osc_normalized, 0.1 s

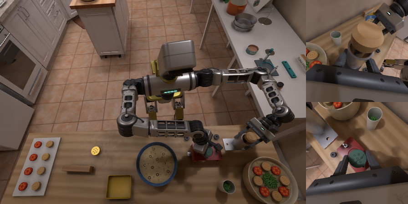R 449 131 142, 31 40 -86, 79 -61 0, 53. L 441 284 191, 33 -75 -57, -91 -40 0, 51. Base. Camera 559 -128 911, -49 2 -87, 13 99 -5

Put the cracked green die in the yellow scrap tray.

[0.026, -0.153, 0.006, 0.000, 0.000, -0.019, 0.20, 0.000, 0.000, 0.000, 0.000, 0.000, 0.000, 0.36, 0.000, 0.000, 0.000]
